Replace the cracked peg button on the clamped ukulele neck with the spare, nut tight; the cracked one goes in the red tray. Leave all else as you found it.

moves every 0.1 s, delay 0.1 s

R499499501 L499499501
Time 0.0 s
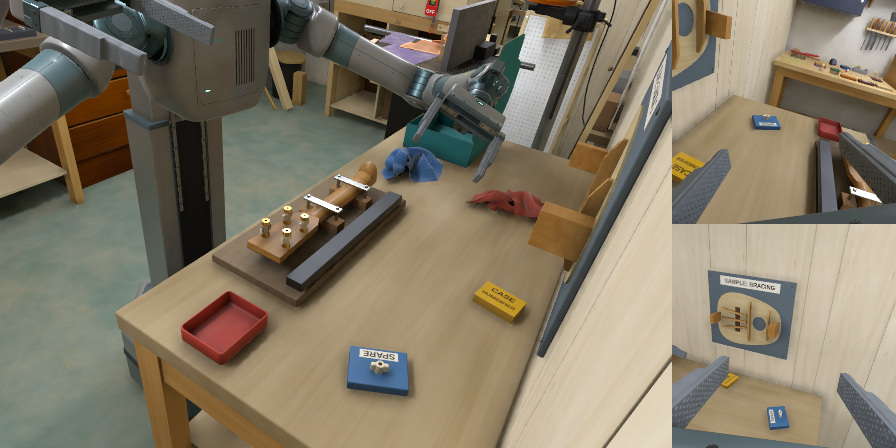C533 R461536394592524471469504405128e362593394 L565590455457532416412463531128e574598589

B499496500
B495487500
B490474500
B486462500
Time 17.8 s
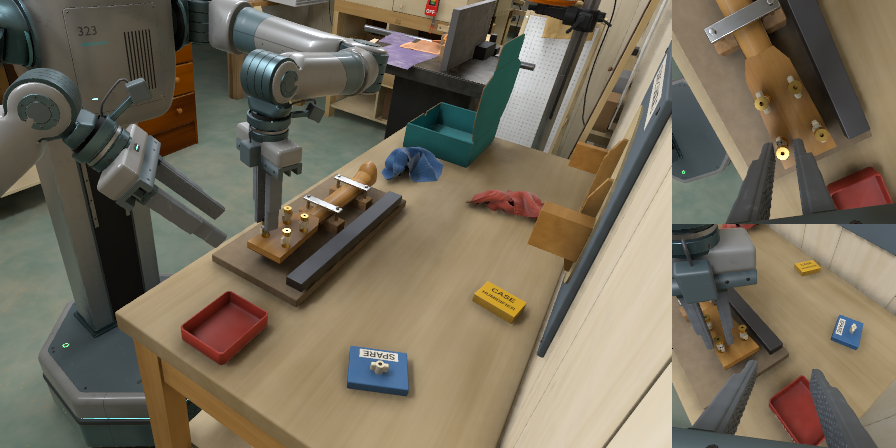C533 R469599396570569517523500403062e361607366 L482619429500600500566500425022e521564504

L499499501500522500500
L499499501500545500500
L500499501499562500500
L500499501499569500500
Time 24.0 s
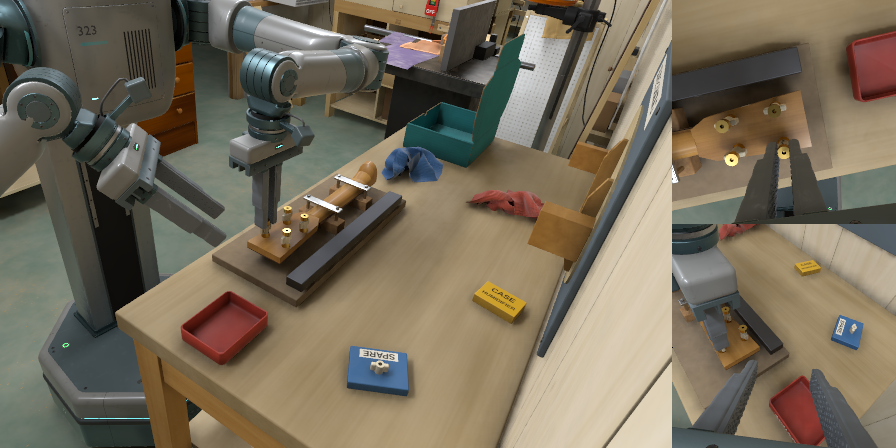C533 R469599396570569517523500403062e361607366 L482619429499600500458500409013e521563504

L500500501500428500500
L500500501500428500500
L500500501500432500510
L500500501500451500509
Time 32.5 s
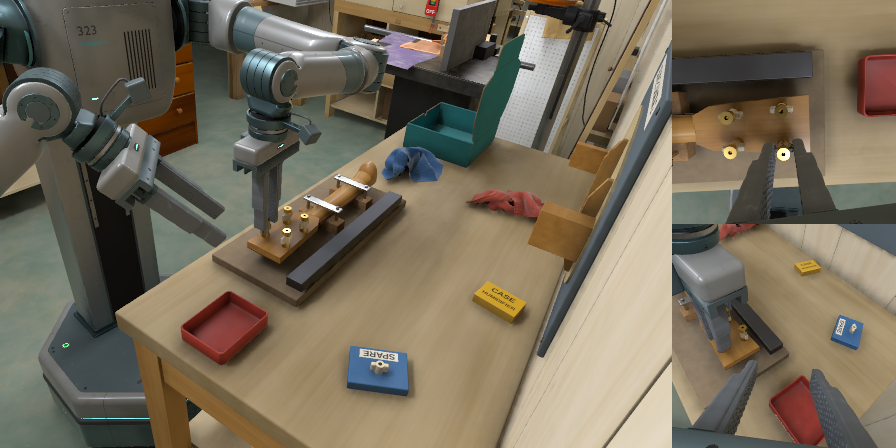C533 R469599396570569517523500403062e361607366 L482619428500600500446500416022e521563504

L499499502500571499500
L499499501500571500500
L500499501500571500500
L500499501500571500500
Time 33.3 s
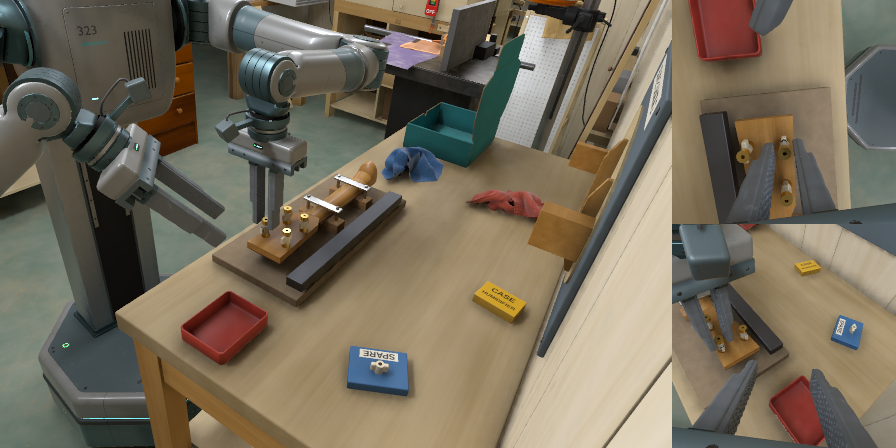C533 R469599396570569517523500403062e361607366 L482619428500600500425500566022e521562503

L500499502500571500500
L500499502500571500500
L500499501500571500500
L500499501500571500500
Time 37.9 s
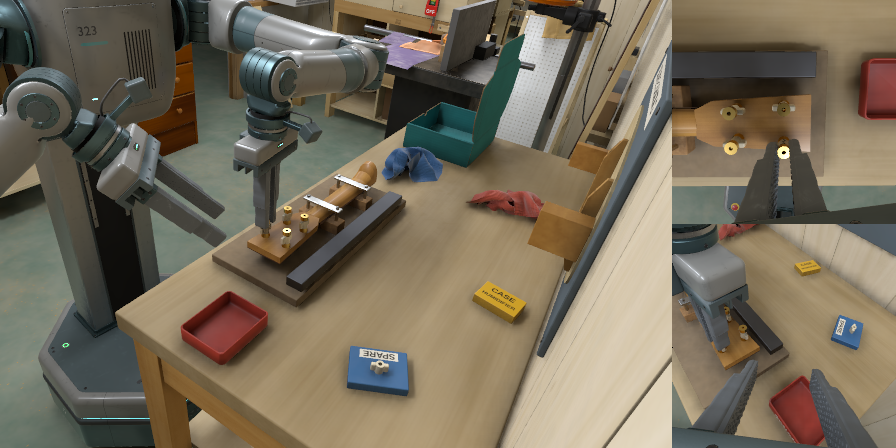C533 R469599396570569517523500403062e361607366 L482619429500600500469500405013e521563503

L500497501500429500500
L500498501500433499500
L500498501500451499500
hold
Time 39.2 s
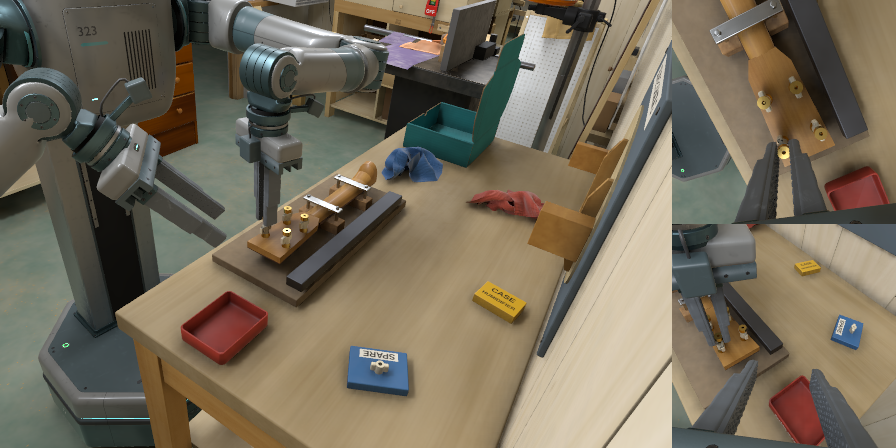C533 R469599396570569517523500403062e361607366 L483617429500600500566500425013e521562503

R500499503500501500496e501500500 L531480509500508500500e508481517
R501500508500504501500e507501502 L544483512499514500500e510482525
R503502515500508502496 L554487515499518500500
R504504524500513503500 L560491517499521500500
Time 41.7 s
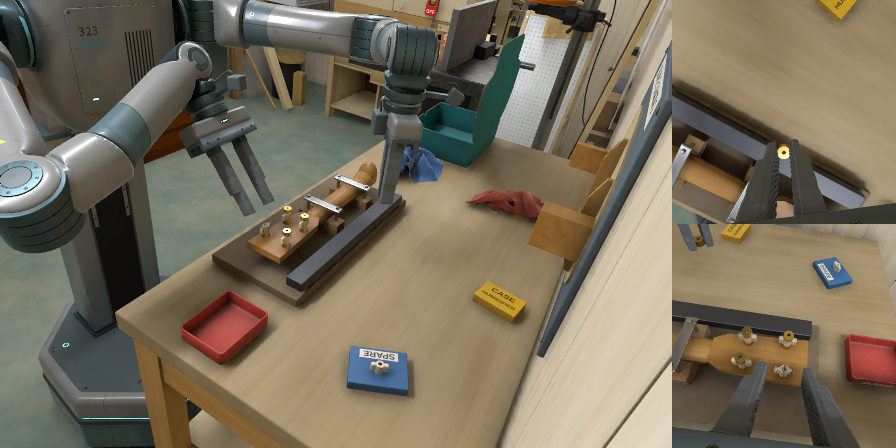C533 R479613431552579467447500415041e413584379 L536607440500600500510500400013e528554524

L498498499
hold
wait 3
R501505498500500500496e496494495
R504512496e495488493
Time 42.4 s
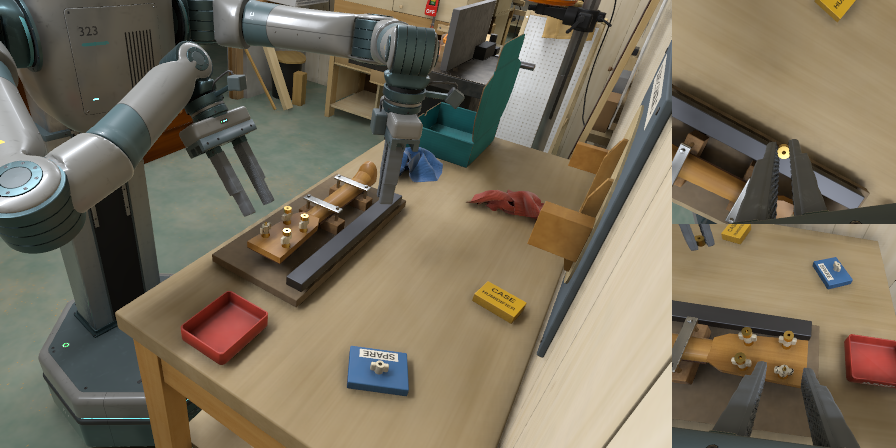C533 R479613431552579467447500415041e413584379 L536607440500600500510500400013e528554524

R507518494e493485490
R508520493e493484490
R508518494e494488492
R506513495e495489493
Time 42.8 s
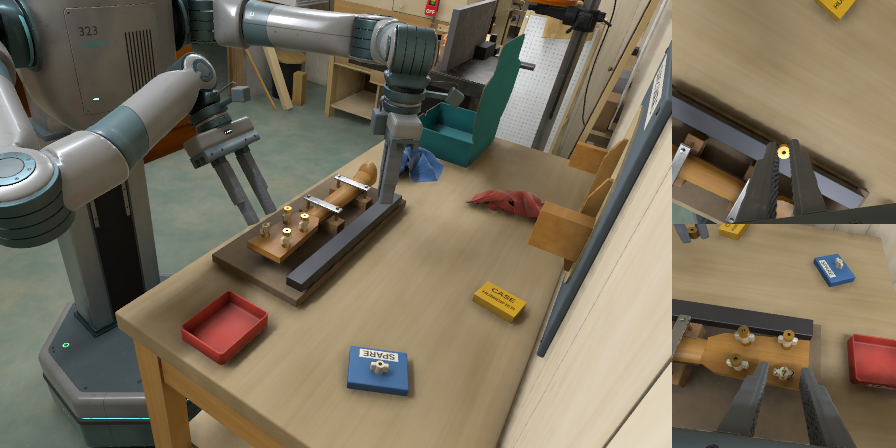C533 R482619429552579467447500415037e411579376 L536607440500600500510500400013e528554524

R503507498e498493497
hold
hold
R499499500500500500462
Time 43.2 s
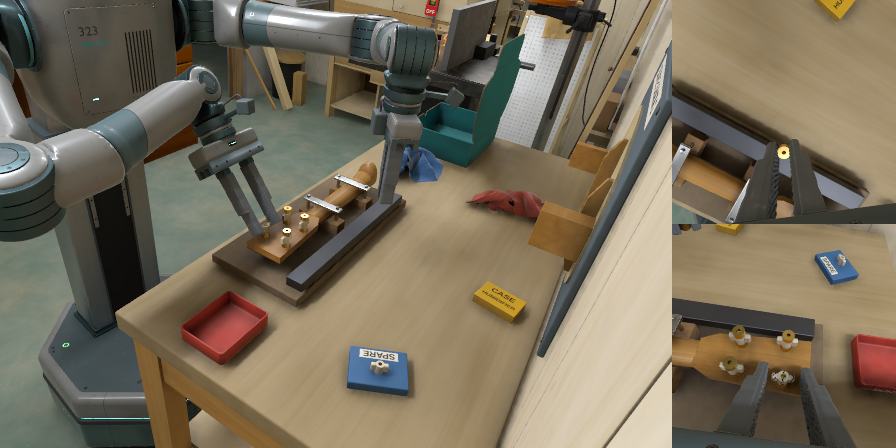C533 R483621428552579467447500415037e411577375 L536607440500600500510500400013e528554524

hold
hold
hold
hold
R499496500e500494499
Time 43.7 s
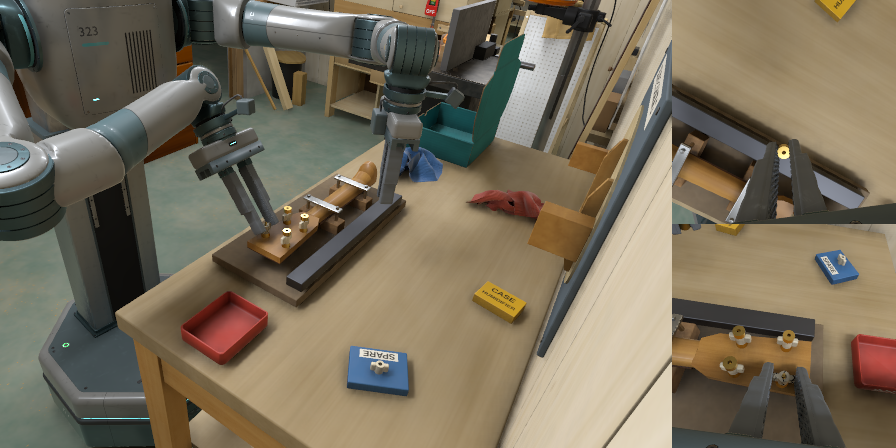C533 R483621428552579467447500415026e411577375 L536607440500600500510500400013e528554524

R499492500e501485498
R499485500e502475497
R498480500e502473497
R498479500e502473498
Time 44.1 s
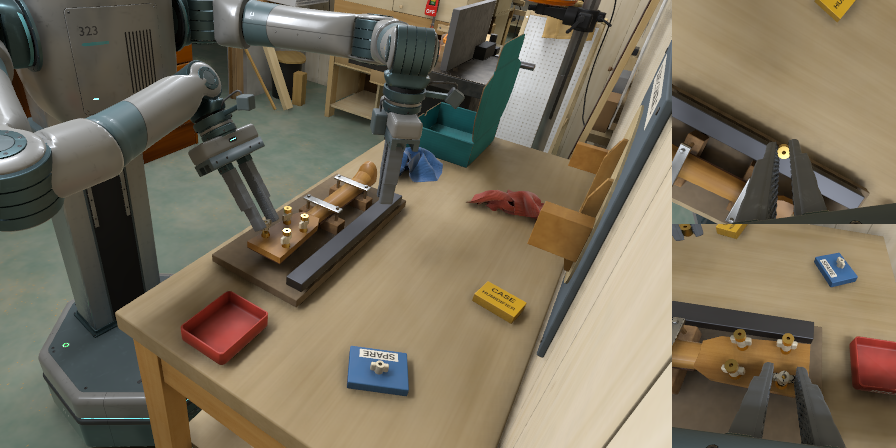C533 R483618428552579467447500415026e411570374 L536607440500600500510500400013e528554524

R499481500e501477498
R499487501e501483499
hold
hold
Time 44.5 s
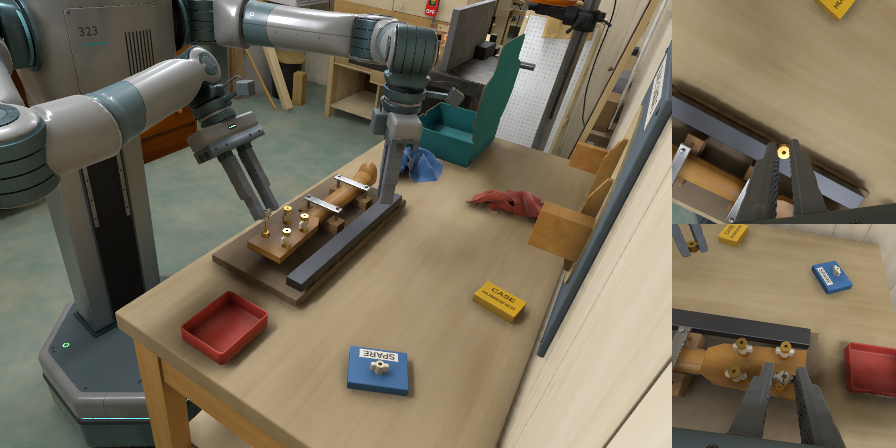C533 R483613428552579467447500415026e412565374 L536607440500600500510500400013e528554524

hold
hold
R498496493
R496493483500499500500
R493490466501497500500
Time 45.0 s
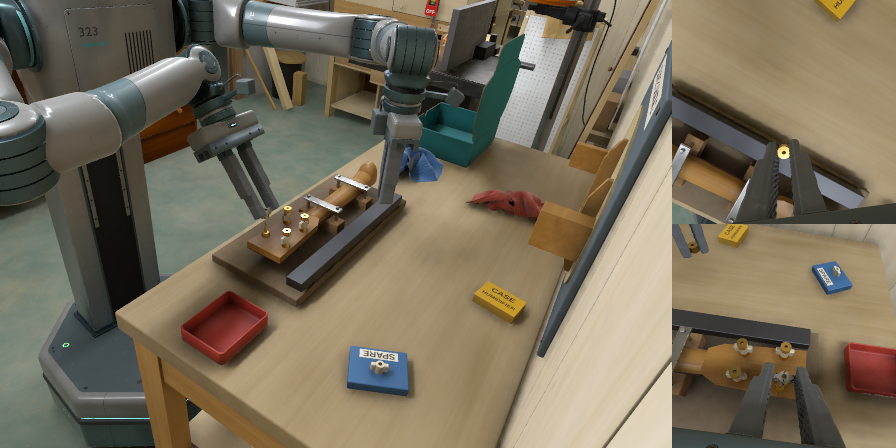C533 R483613428552579467447500415026e412564374 L536607440500600500510500400013e528554524

R491491452501496500500 L498499500
R489497441501495500500
R488505435500494500500e431503464
R487516435500494499500e428510468
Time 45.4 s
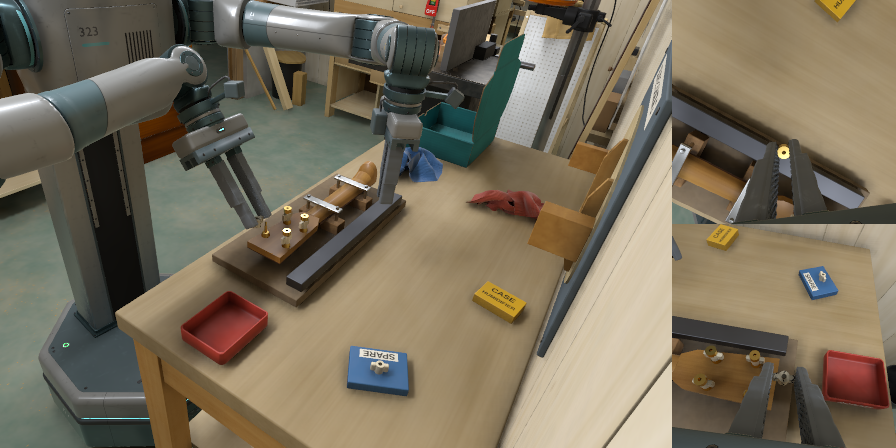C533 R480610414553579470450500413026e397562365 L536607440500600500510500400013e528554524

R488526437500494499500e431513474
R489534443500495499500
R490537449499496500500
R492533461499497500500
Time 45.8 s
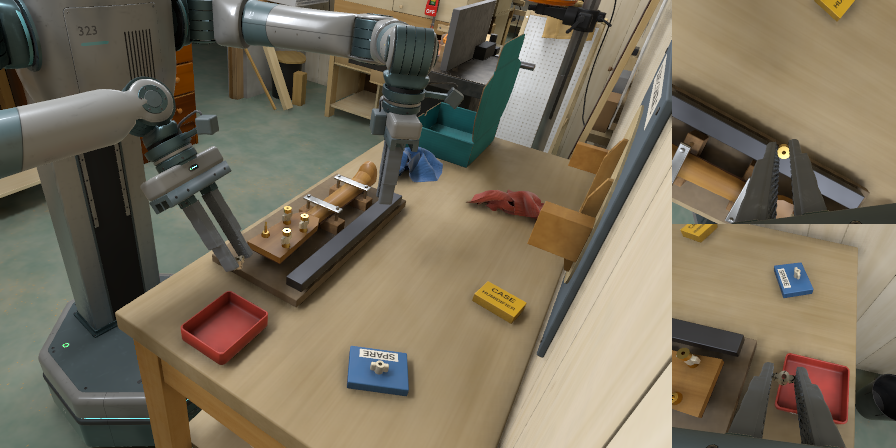C533 R476618393555579474456501410026e374566356 L536607440500600500510500400013e528554524

R494525473
R497514485500498500500
R498506494
hold
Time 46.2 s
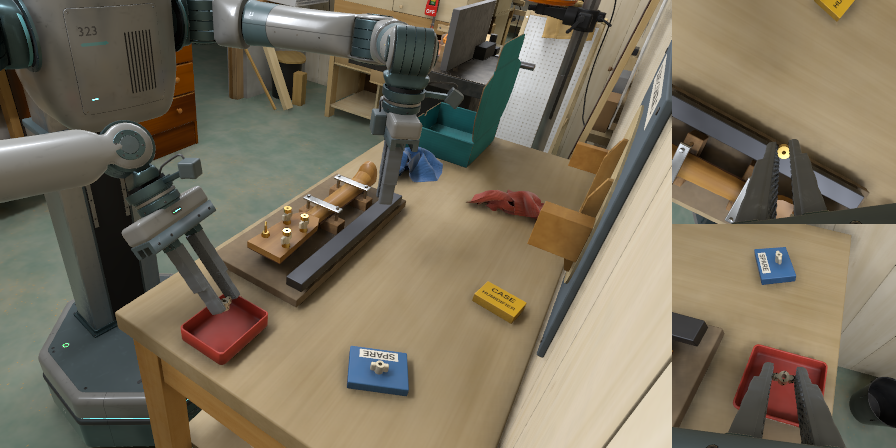C533 R473627382556579475459500409026e364571355 L536607439500600500510500400013e528554524

hold
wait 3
R500499502
hold
hold
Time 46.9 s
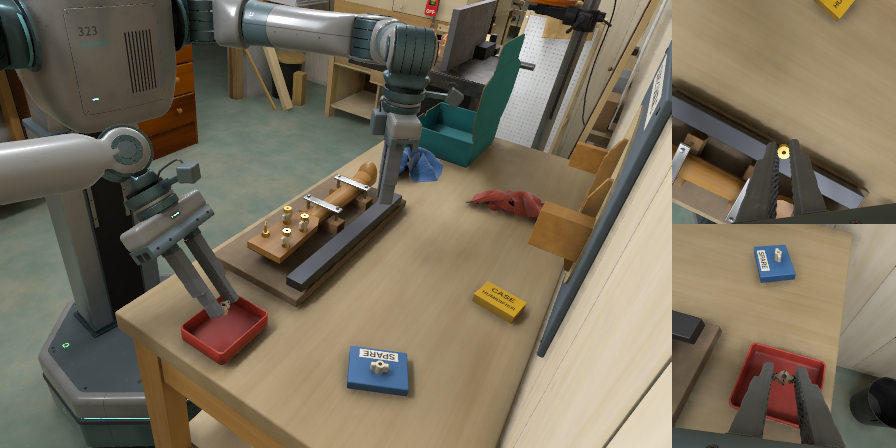C533 R473628382556579476460500409026e363571355 L536607439500600500510500400013e528554524

hold
hold
R500506501
R500514501
R500522501499500499500
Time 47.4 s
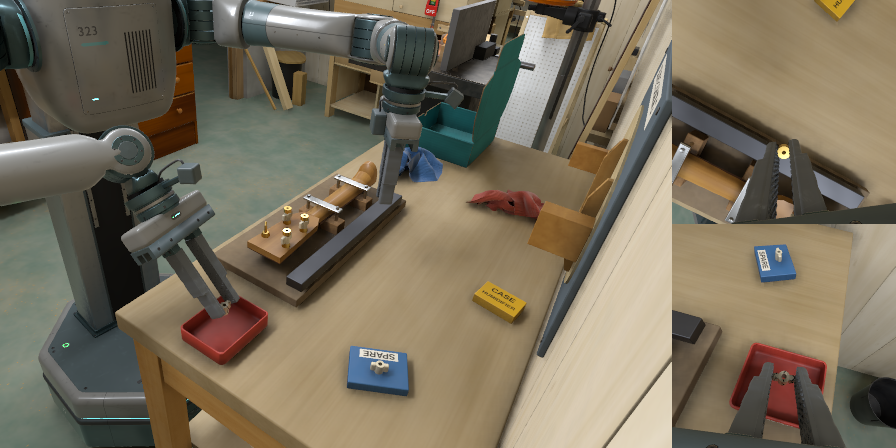C533 R474629382556579476460500409026e363571355 L536607439500600500510500400013e528554524

R500526501
R500522501e501512502
R500515501500500500510
hold
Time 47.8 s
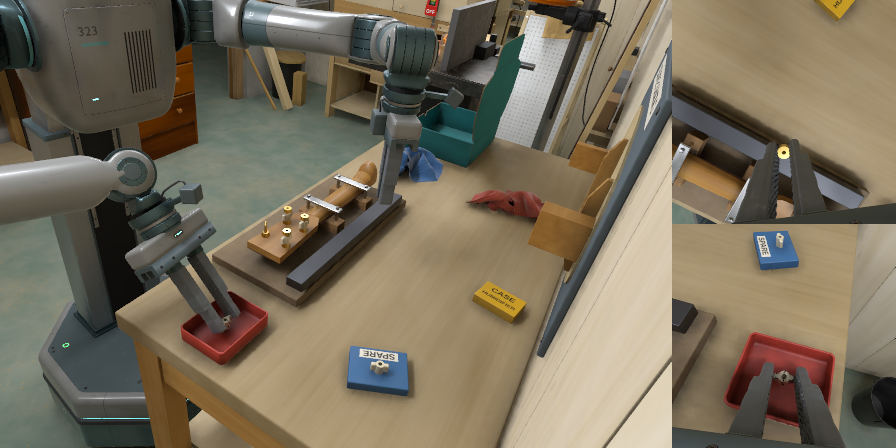C533 R474637382556579475459500409027e363576355 L536607439500600500510500400013e528554524

R500502501500500500500
hold
hold
hold
R499494501
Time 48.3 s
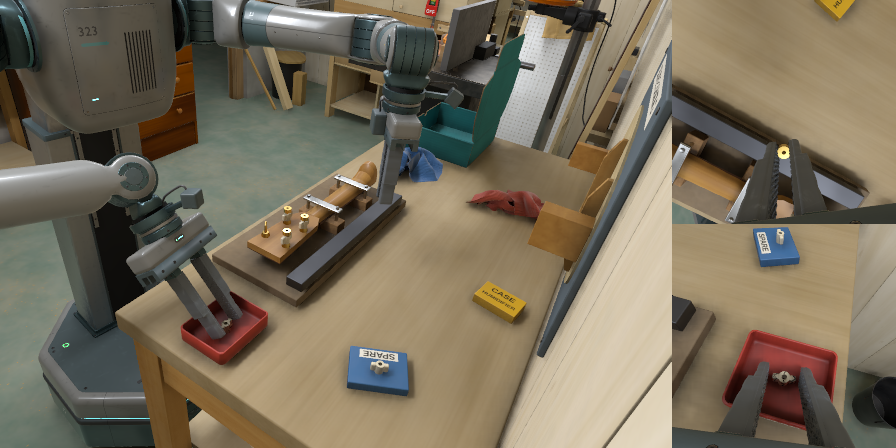C533 R474638382556579475459500409036e363577355 L536607439500600500510500400013e528554524

R498488501
R500478501
R505472500500499500500
R518471497500496499500
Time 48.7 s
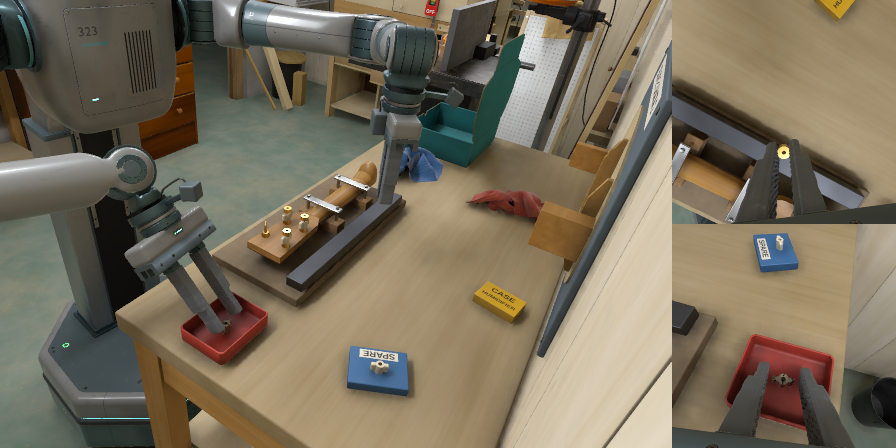C533 R474634382556579475459500409036e363575355 L536607439500600500510500400013e528554524

R532474493500494498500
R547480489499491498500e524489504
R557486487499490497500e532490507
R564490485499489497500e536493509
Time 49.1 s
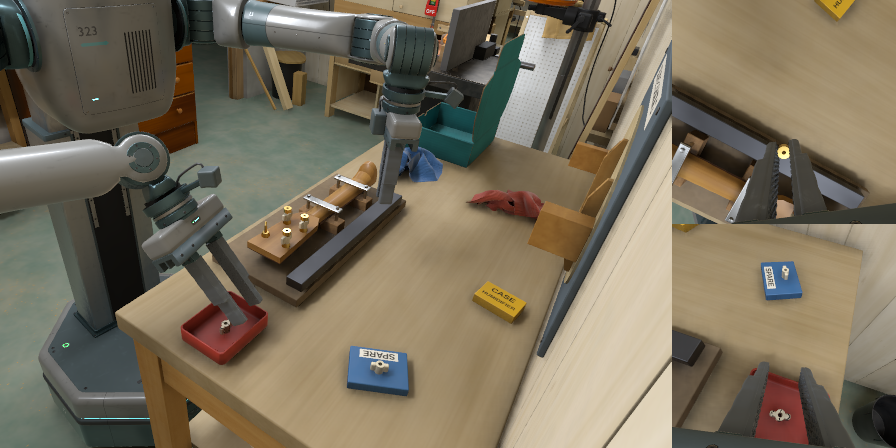C533 R485626379559578479466500406036e368571355 L536607439500600500510500400013e528554524

R566494485499489496500e540497512
R567495484499489496500e541500514
R566497484499488496500e544501517
R563499484499489496500e544504519
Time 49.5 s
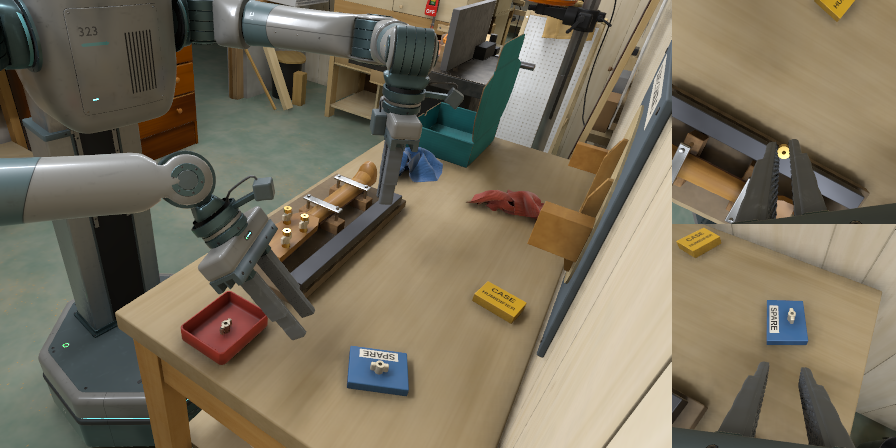C533 R509625372564576487480500402036e383569359 L536607439500600500510500400013e528554524

R559500486499490496500e541504520
R547502489499492497500
R534501492499494497500
R518500495
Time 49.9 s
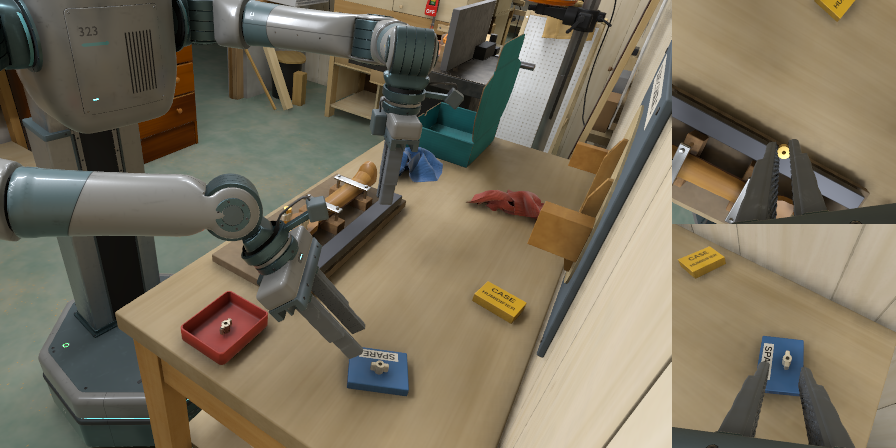C533 R525625367567574493490500401036e394569364 L536607439500600500510500400013e528554524

R507500498
hold
hold
hold
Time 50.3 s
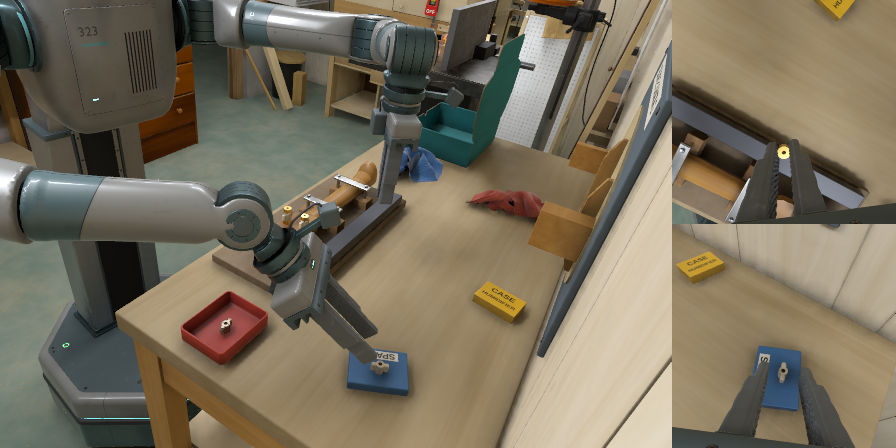C533 R529625366568573494492500400036e397570365 L536607440500600500510500400013e528554524

hold
R499499501
R501503501500500500489
R504509501
R508517500
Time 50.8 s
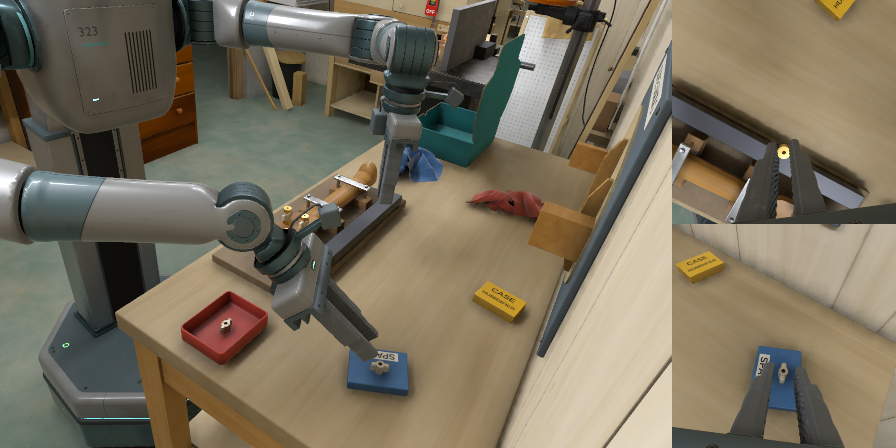C533 R529626366568573494492500400025e398571366 L536607440500600500510500400013e528554524

R511523500
R512522499500501500500
R510517500
R506511500
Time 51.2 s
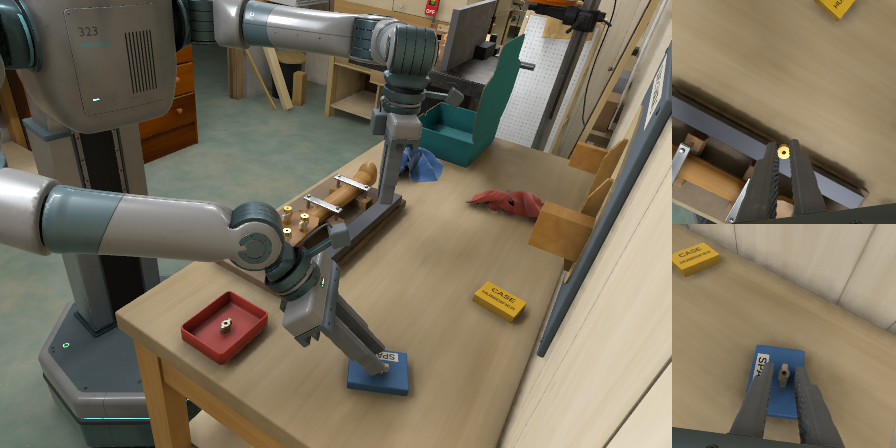C533 R533634366568573494491500400025e402575369 L536607440500600500510500400013e528554524

hold
R501501501
hold
R499499501500500500475
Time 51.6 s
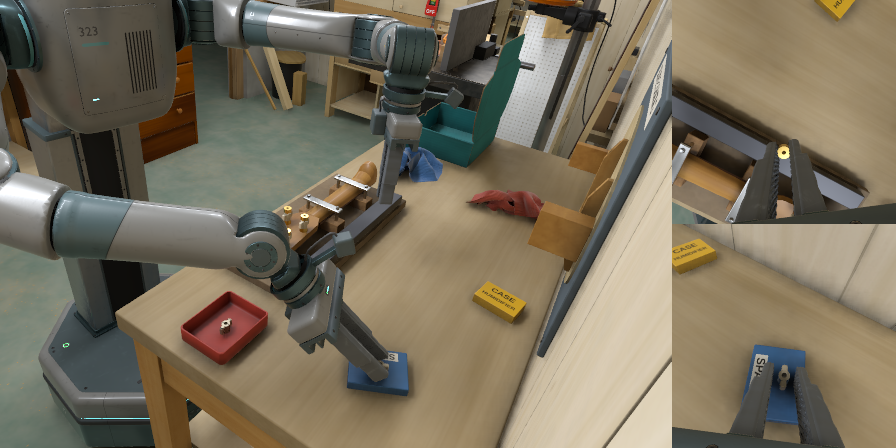C533 R534635366568573494491500400025e403576369 L536607440500600500510500400013e528554524

hold
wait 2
R499497501
R499494501
R499489501
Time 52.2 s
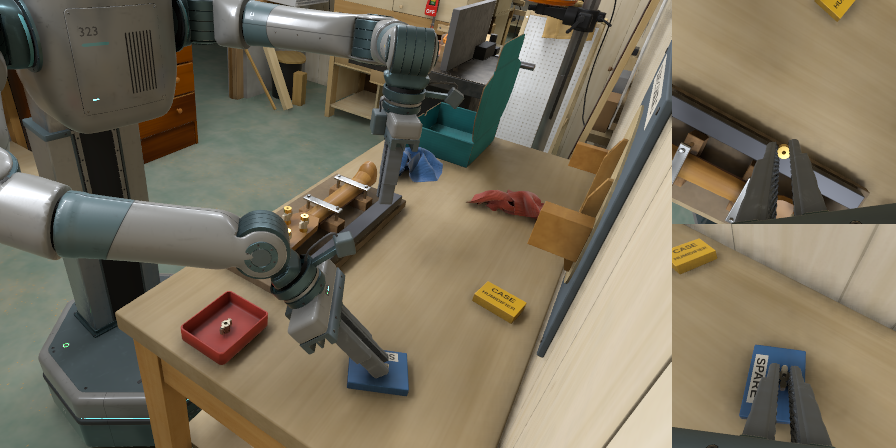C533 R534635366568573494491500400012e403576370 L536607440500600500510500400013e528554524

R499484501
R499482500
R499482500
R499487501
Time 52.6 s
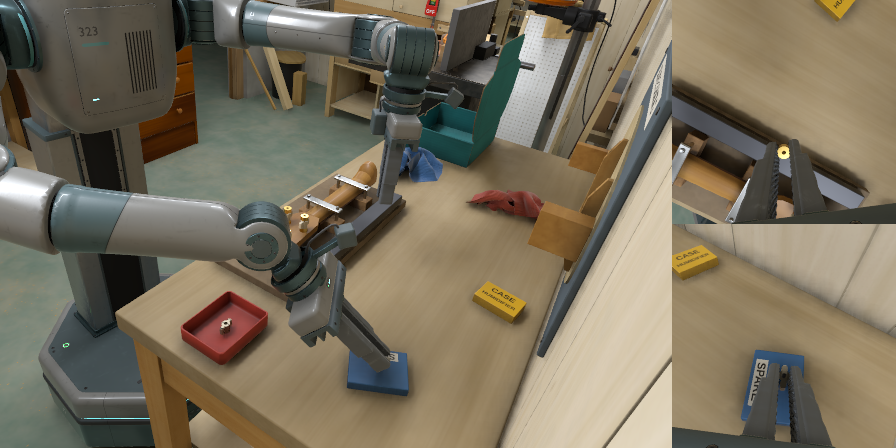C533 R534631366568573494491500400012e403574369 L536607440500600500510500400013e528554524

R499492501
hold
hold
hold
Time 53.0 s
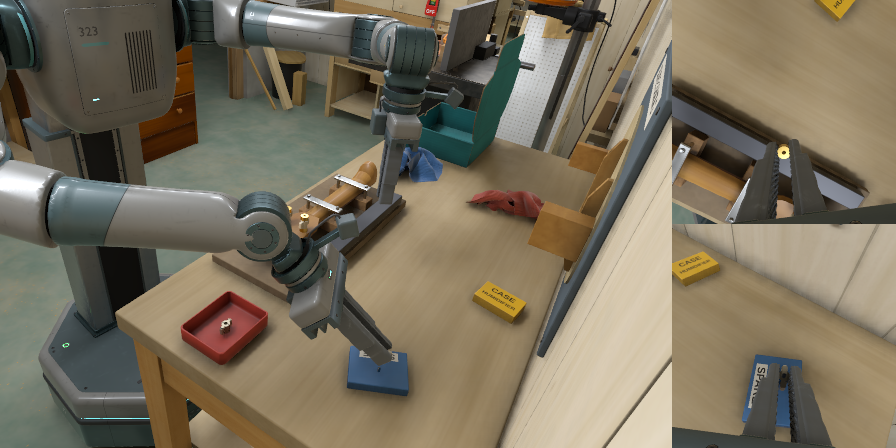C533 R534628366568573494491500400012e403572369 L536607440500600500510500400013e528554524

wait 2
R495495506500497500500
R490491512500494500500
R481485522500489500500
R473480531500485500500
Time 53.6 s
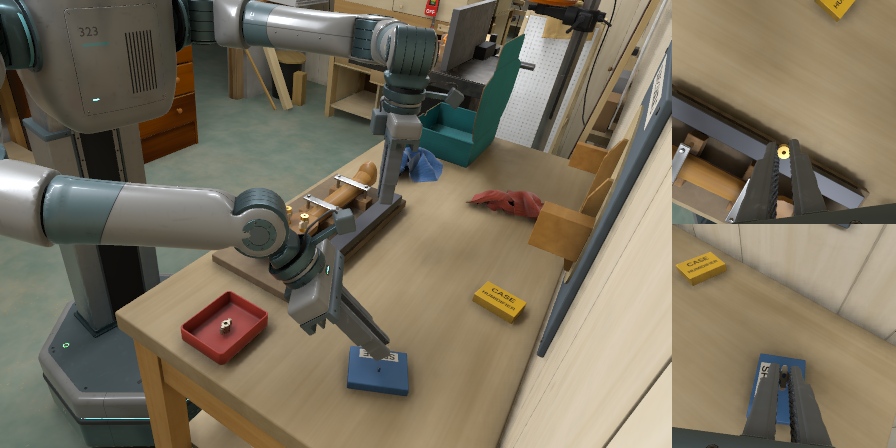C533 R532626369568573498497500400012e400571367 L536607440500600500510500400013e528554524

R466476539500480500500e475492485
R462475544501478500500e474491485
R460476547501476500500e477492487
R459478548501476500500
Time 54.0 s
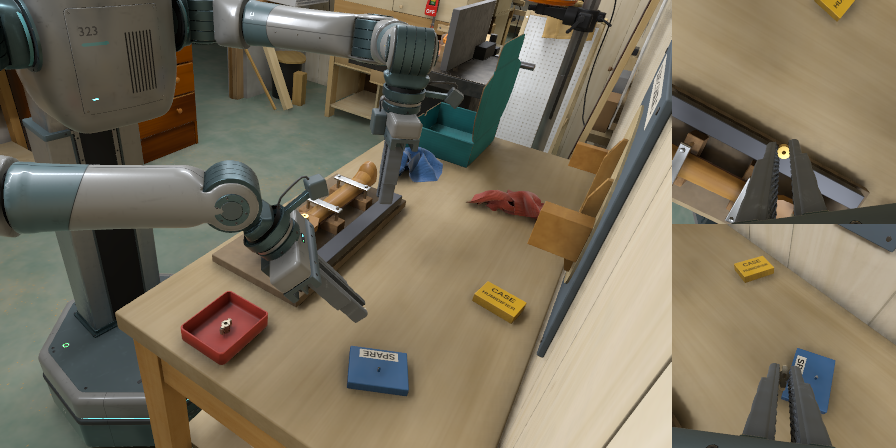C533 R521619383568573513519500402012e391568362 L536607440500600500510500400013e528554524

R459480548500475500500
R458481548500475500500
R458484548500475500500
R458486548501476501500
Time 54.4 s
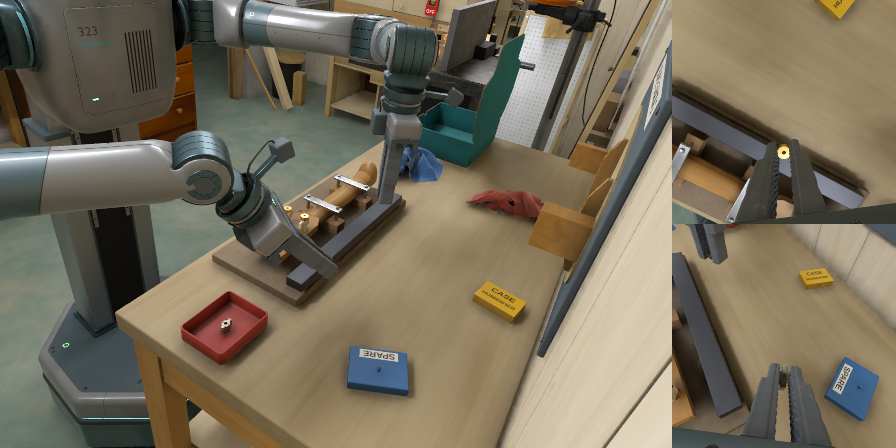C533 R509613398562573531545499411012e384567359 L536607440500600500510500400013e528554524

R458488547501476501500
R457490547501476501500
R457493547500475500500
R457496546500476500500e496504499
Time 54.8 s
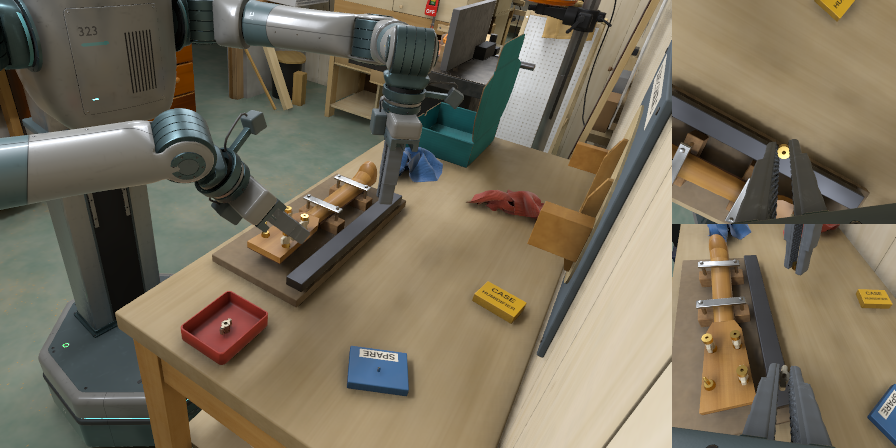C533 R496609414551573546567500426012e380568358 L536607439500600500510500400013e528554524

R461499542500478500500
R465503537501481500500
R474508528501485501500
R482512519501490501500
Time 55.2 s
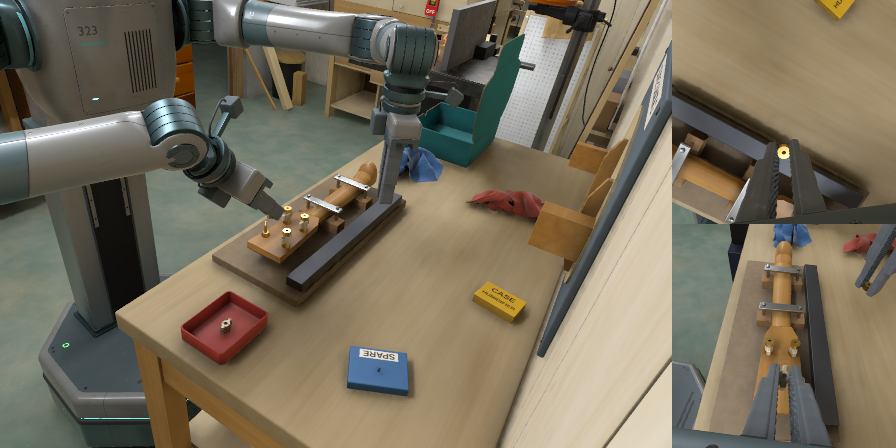C533 R484610427540573556582499443012e379570358 L536607440500600500510500400013e528554524

R491512510
R495511505500498500500
R498506502
hold
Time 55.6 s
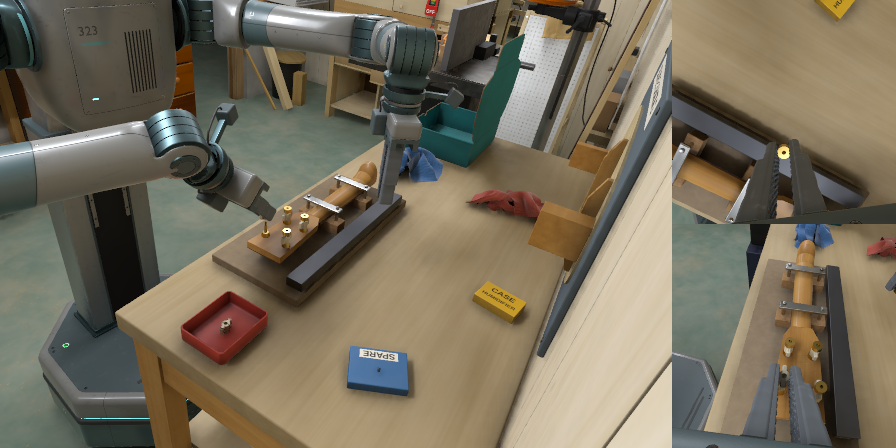C533 R482614430536572559585500447012e379572358 L536607439500600500510500400013e528554524

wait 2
R500500500
R500501500
R501503501
R500505501
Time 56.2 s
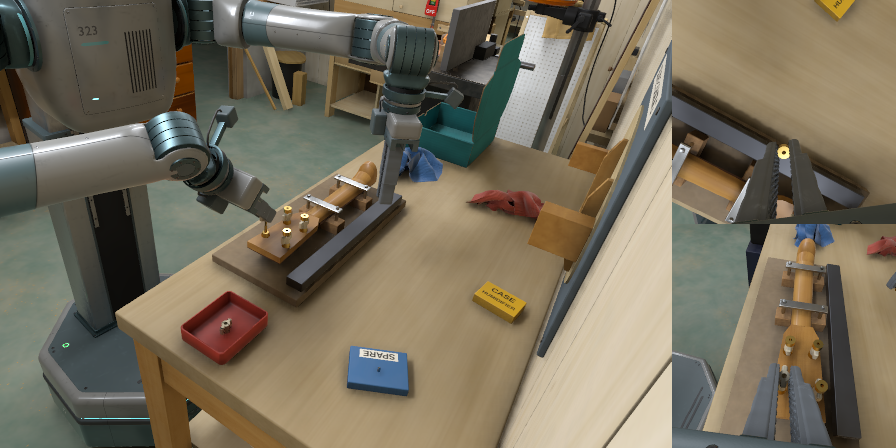C533 R483614429537572558585500447012e379573358 L536607439500600500510500400013e528554524

R500506501
R499506501
R499506501
R499506501
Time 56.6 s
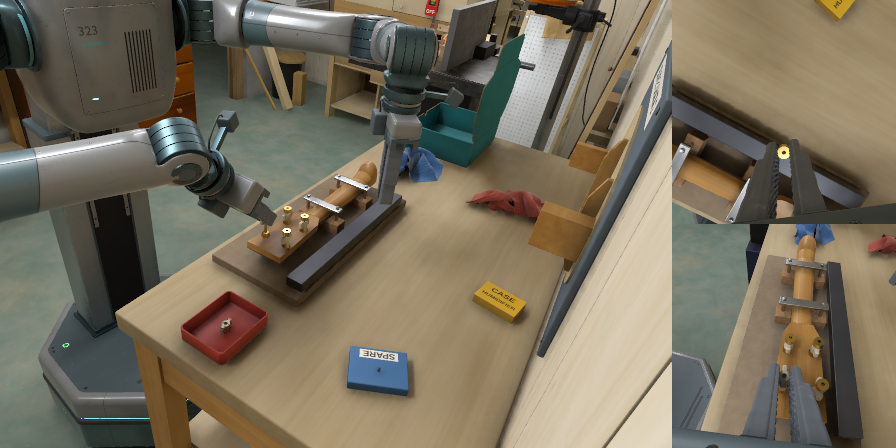C533 R483616429537572558585500447012e379574359 L536607440500600500510500400013e528554524

R499506500
R499506500
R499506500
R499507501
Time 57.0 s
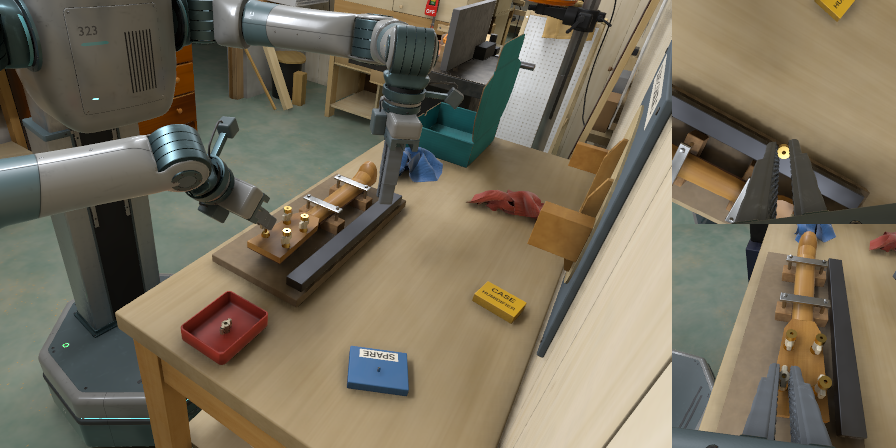C533 R483619429537572558585500447012e379575359 L536607440500600500510500400013e528554524

R499507501
R499506500
R500504500
hold
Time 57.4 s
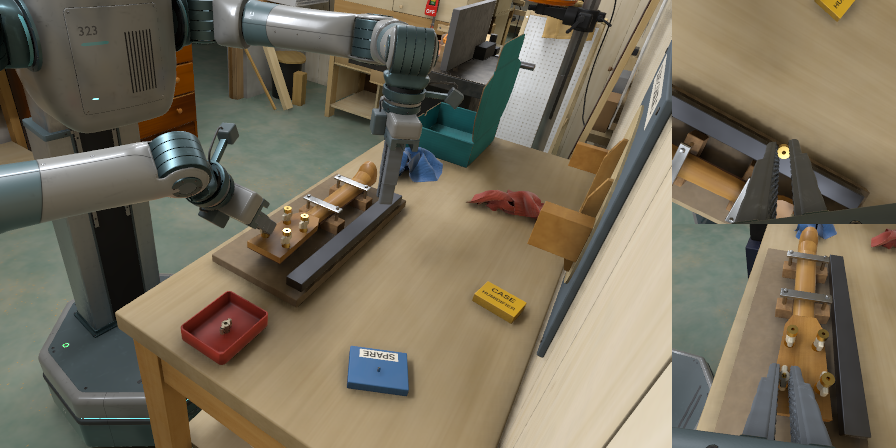C533 R483621430537572558585500447012e379576359 L536607440500600500510500400013e528554524

hold
R499501500499500500500
hold
hold
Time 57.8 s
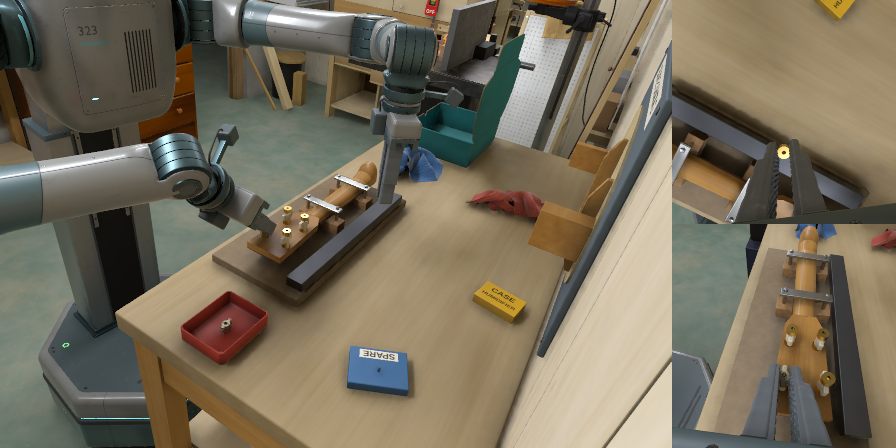C533 R483621430537572558585500447012e379577359 L536607440500600500510500400013e528554524

R499499501500500500500
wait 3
R499499501500500500511
hold
hold
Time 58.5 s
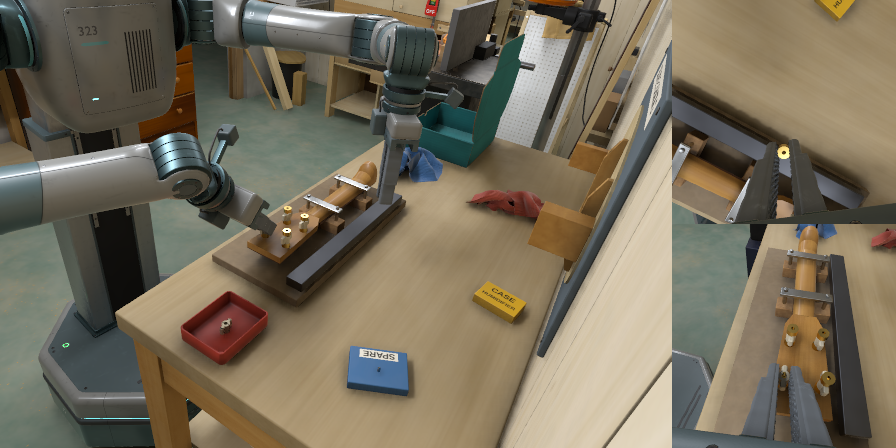C533 R483621430537572558585500447023e379577359 L536607439500600500510500400013e528554524

R499497499
R497494496
R494485491 L493500499
R491476486499500500516 L485500497
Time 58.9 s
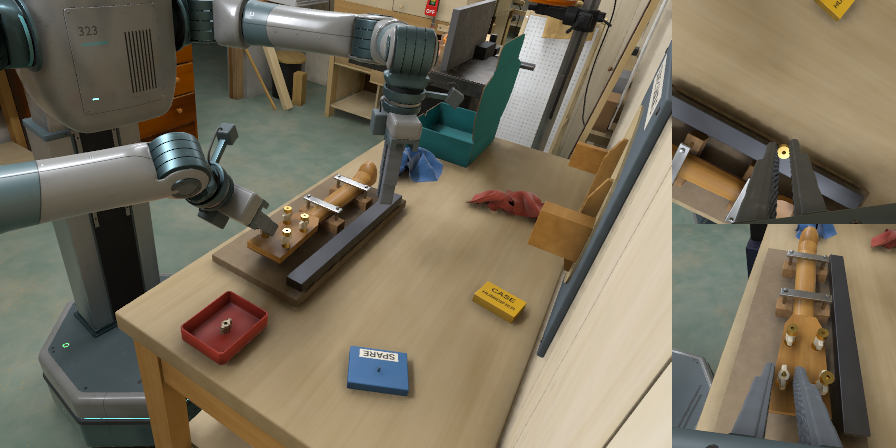C533 R482620429537572558585500447023e379576359 L536607439500600500510500400013e528554524

R488468478500500500500 L470501494500501500500
R485463469500500500516 L457501490
R482465457501500499500 L444503487
R479470448502500499507 L437503485
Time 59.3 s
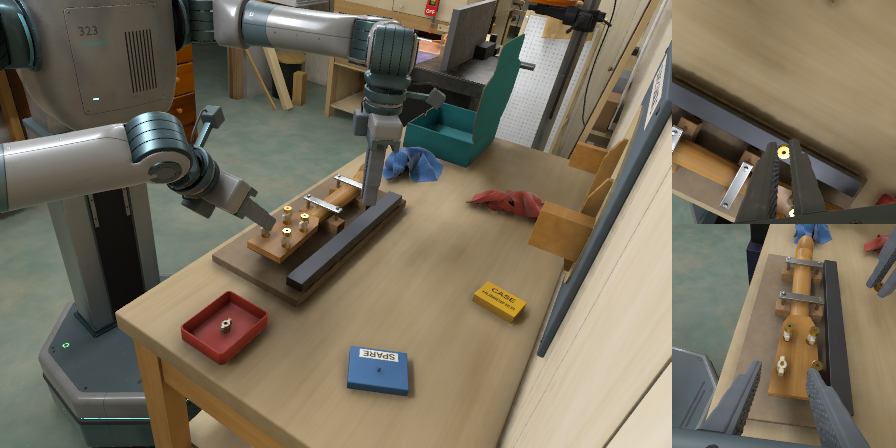C533 R478609419537572558585500447053e371571356 L524608437501600499509499400013e528555521

R478476442502500499500 L433504485
R479480442502500499500 L432504485
R483484451502500499500 L433505486
R487488464e485494497 L436506486
